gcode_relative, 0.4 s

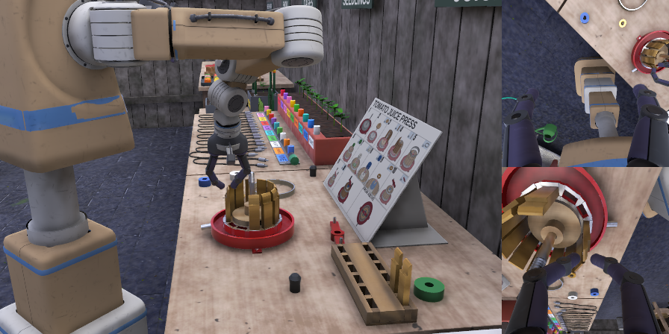R 341 -202 134, 20 24 -95, -72 70 2, 13, tips 0 -15 146, 0 15 146. L 396 103 422, 0 0 -100, 0 -100 0, 126, tips 0 75 146, 0 -74 147. Base. Camera -453 -960 533, 72 62 -31, 65 -76 -2

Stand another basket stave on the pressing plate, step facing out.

T1 G91 G1 X-1.5 Y-22.6 Z48.2 A0.0 B0.0 C0.0 S16.4
T2 G91 G1 X0.0 Y0.4 Z0.0
